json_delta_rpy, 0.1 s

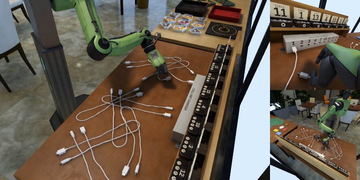R 354 -517 860, 34 -20 -92, -30 -95 10, 13, tips 17 27 106, 17 67 108, 6 44 74, -10 40 66. Base. Camera -290 -1210 1536, 41 63 -65, 84 -54 1

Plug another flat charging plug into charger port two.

{"arm": {"position": {"x": -0.3, "y": -0.5, "z": -5.7}, "rotation": {"roll": 0.7, "pitch": -0.1, "yaw": 0.1}}}
